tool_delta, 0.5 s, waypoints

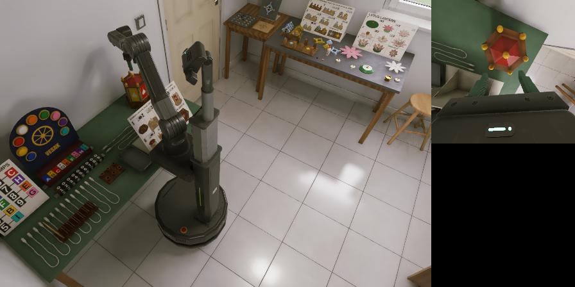R -524 1138 1556, 0 100 0, 14 0 99, 67. Base. Camera 1469, 1 78 62, 100 -1 0

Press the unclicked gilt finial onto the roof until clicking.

R504511480500500500513 B500500500
